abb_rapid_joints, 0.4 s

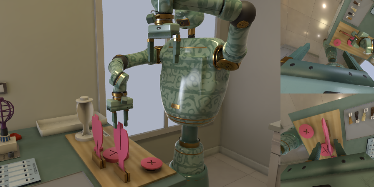R joints 86 5 -97 64 -121 96 -50, 514 -13 273, 0 1 -100, 98 -18 0, 42. L joints 131 32 -113 77 162 -119 81, 488 217 577, 1 0 -100, 0 -100 0, 110. Torso joints 504. Base. Camera 1096 782 628, -65 -73 -21, -75 66 0
T_ROB_R: MoveAbsJ [85.7,5.5,-97.0,63.7,-120.7,96.0,-50.1], vmax, fine, tool0;
T_ROB_R: g_MoveTo 42.0;
T_ROB_L: MoveAbsJ [131.0,31.8,-112.8,77.2,162.0,-119.4,81.5], vmax, fine, tool0;
T_ROB_L: g_MoveTo 110.0;
Set_torso [503.9];
Set_base [0.0,0.0,0.0];

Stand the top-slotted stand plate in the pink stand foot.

T_ROB_R: MoveAbsJ [81.5,4.2,-98.0,60.4,-121.6,91.6,-49.7], vmax, fine, tool0;
